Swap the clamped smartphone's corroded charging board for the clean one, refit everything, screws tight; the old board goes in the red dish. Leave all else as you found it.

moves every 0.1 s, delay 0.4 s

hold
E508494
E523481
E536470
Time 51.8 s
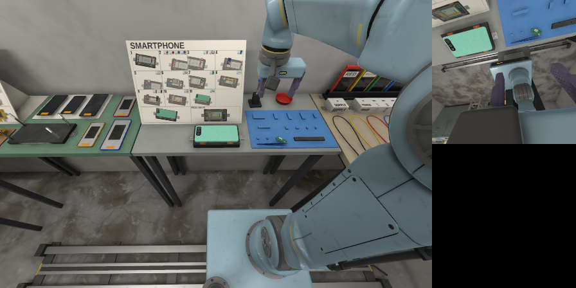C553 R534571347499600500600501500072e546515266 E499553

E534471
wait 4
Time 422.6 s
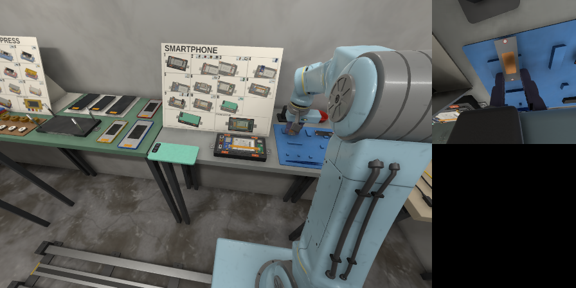C545 R570603367500600501599500486026e551525293 E508546

R470493454499500500500
R458498465
R447500480
R440501492
R439501499
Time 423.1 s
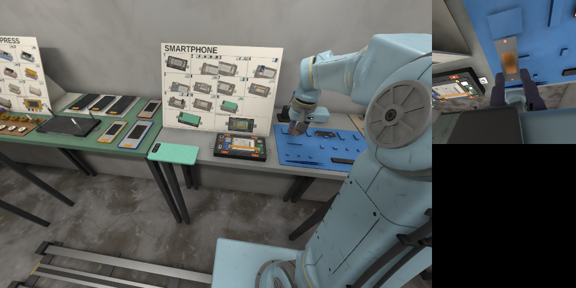C545 R562593350500600501599500486026e551519272 E508546

R439502502
R439502502
R441502502
R448503501
R464509501
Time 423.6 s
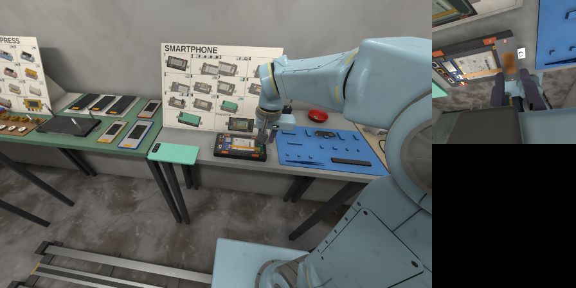C545 R534593345500600500599500486026e548518267 E508546

R482514501
R494511500
hold
hold
hold
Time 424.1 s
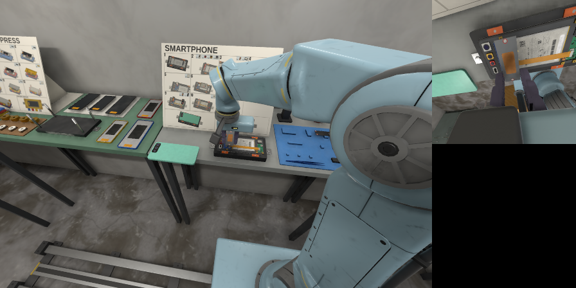C545 R508597345500600500599500486026e541520275 E508546

R500501501
R500502501501500500500
R501503500
R501502499
R500502500
hold
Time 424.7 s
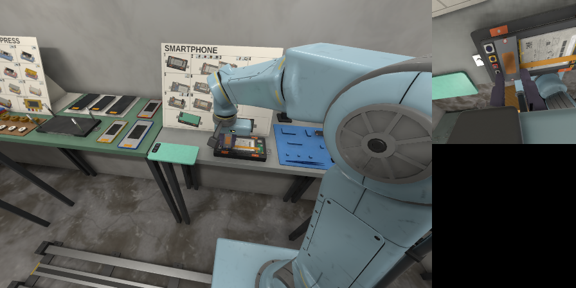C545 R507598345500600500599500486026e540520276 E508546

R500502500
hold
R500502500
hold
hold
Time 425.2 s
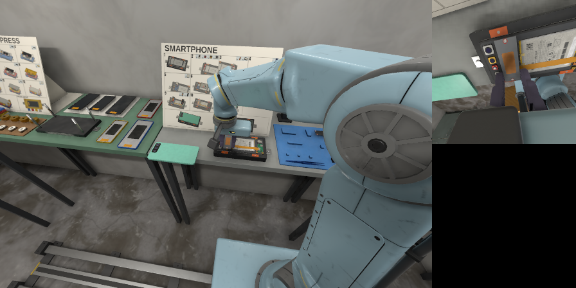C545 R507599345500600501599500486026e540520276 E508546

hold
hold
hold
R500500500500500500506
hold
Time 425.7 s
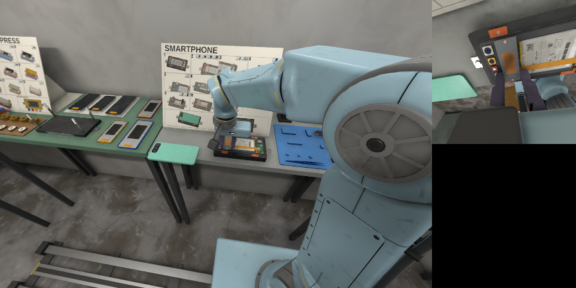C545 R507600345500600501599500486026e540521276 E508546

hold
R499498500
R499494500
R502493503
R508495507
R512498509
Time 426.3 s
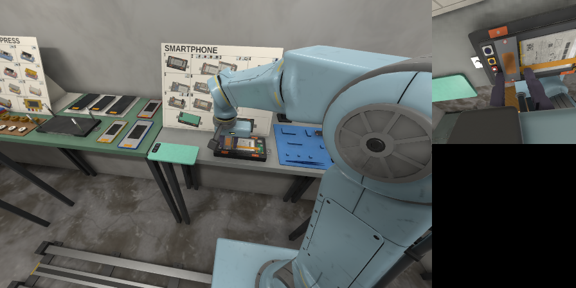C545 R507600345500600501599500486032e540521276 E508546

R513500510
R510504508
R505507504
R501508500
R500507500
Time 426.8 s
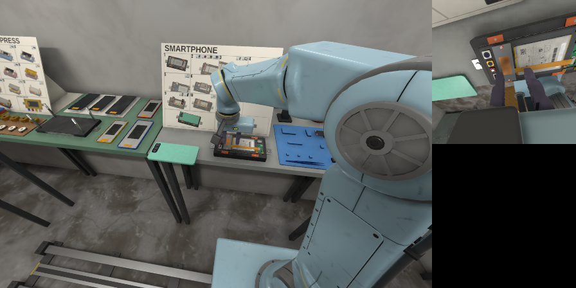C545 R510597348500600501599500486032e541521276 E508546

R500505500
hold
hold
R501494500
R506485499499502500500
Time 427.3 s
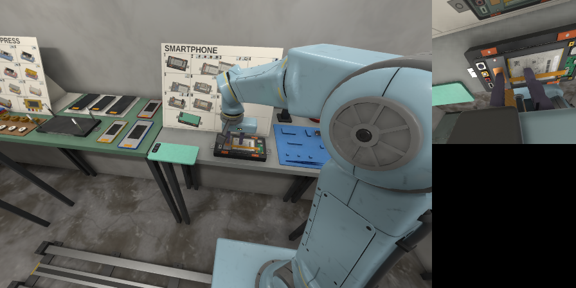C545 R513600350500600501599501486032e541521278 E508546

R525483497500510500500
R545489495500518500500
R558495493500523500500
R561497493500524500500
R561498493500524500500
R562498494500525499500
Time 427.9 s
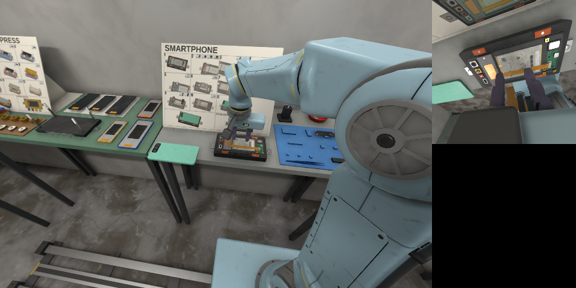C545 R524594349500600500596500471032e545520273 E508546

R562499500499527499500
R562502507499529500500
R559505516500529500500
R557506523500530499500
R555507529500531499500
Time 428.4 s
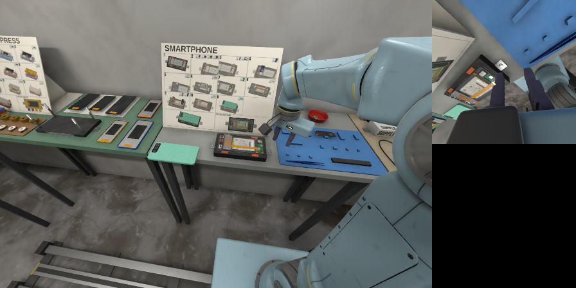C545 R554593346500600501575500434032e550518267 E508546

R553508531500532500500
R551508530500530500500e509518547
R548508529501528499500
R536506523501522499500
R525504515501515500500
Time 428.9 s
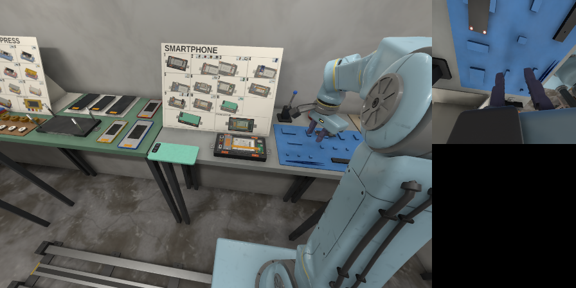C545 R586596357500600500527500404032e554522283 E508546

R511502507500507500500
hold
hold
hold
R500505500
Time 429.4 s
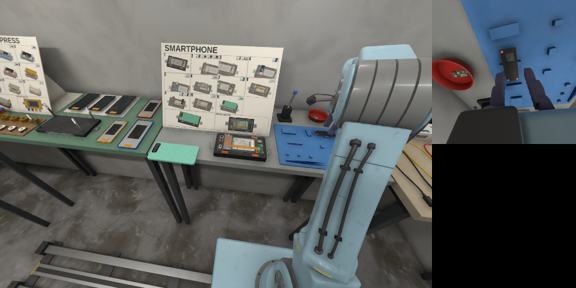C545 R606599369500600500485500401032e560531304 E508546

R500510500501500500500
R499512500
R499510499
R499506499
R500502499
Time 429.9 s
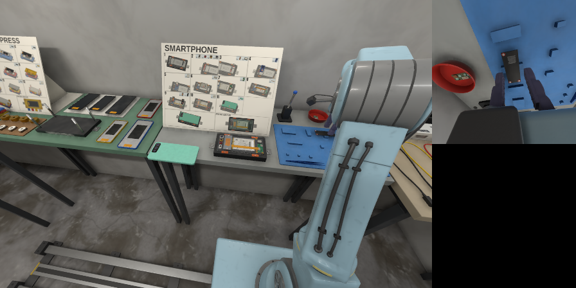C545 R606601369500600500485500401032e560531305 E508546

hold
R500501500500500500493
hold
hold
R500501500500500500497
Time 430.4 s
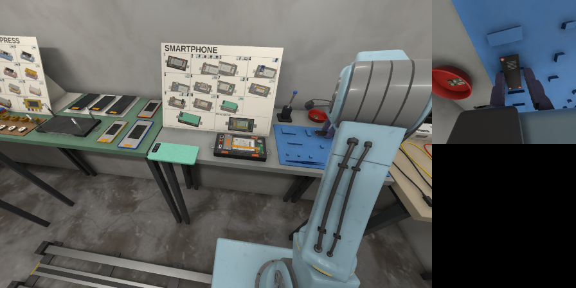C545 R606604369500600501485501401032e560531305 E508546

hold
hold
hold
hold
R500491500
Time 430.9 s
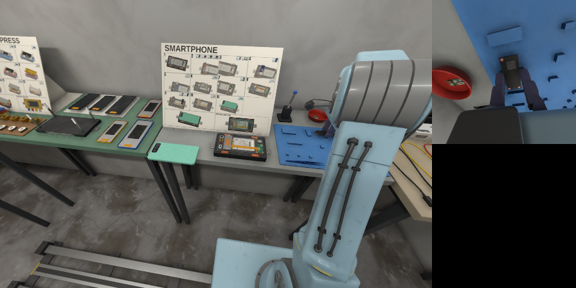C545 R606604369500600501485501401026e560531305 E508546

R498482499500499500500
R487476492500492500500
R473476485500484500500
R461483477500477500500
R454494473500472500500
R450499471499470500500
R450499471499470500500
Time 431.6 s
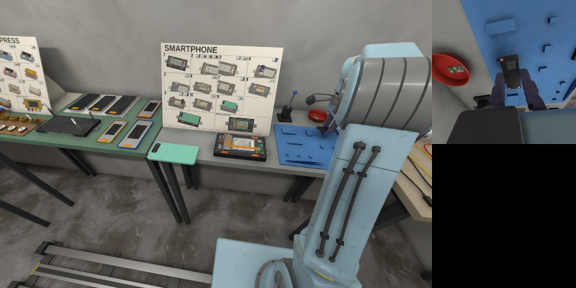C545 R602596366500600501493501400025e559529301 E508546

R449499473500470500500
R449499476500469500500
R452500485499469500500
R453500492499469500500
R454501498500469500500
